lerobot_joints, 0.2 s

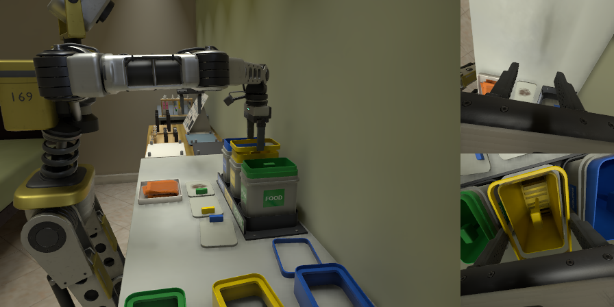R joints 92 5 -96 58 -85 86 -124, 536 -8 207, 0 0 -100, 5 100 0, 95. L joints 87 78 -80 102 91 -97 -69, 399 412 252, 0 0 -100, 100 -5 0, 58. Torso joints 453. Base. Camera 195 -959 457, 25 93 -27, 96 -26 0
{"right_j1.pos": 91.8, "right_j2.pos": 4.6, "right_j3.pos": -96.0, "right_j4.pos": 58.0, "right_j5.pos": -85.3, "right_j6.pos": 85.9, "right_j7.pos": -124.3, "right_grip.pos": 86, "left_j1.pos": 86.9, "left_j2.pos": 78.4, "left_j3.pos": -80.1, "left_j4.pos": 102.1, "left_j5.pos": 90.9, "left_j6.pos": -96.8, "left_j7.pos": -69.0, "left_grip.pos": 53, "t1.pos": 453.1, "forward.pos": 0.0, "left.pos": 0.0, "turn_left.pos": 0.0}

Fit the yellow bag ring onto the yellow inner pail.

{"right_j1.pos": 91.6, "right_j2.pos": 4.7, "right_j3.pos": -96.0, "right_j4.pos": 58.0, "right_j5.pos": -85.4, "right_j6.pos": 85.8, "right_j7.pos": -124.3, "right_grip.pos": 79, "left_j1.pos": 86.9, "left_j2.pos": 78.4, "left_j3.pos": -80.1, "left_j4.pos": 102.1, "left_j5.pos": 90.9, "left_j6.pos": -96.8, "left_j7.pos": -69.0, "left_grip.pos": 53, "t1.pos": 453.1, "forward.pos": 0.0, "left.pos": 0.1, "turn_left.pos": 0.0}
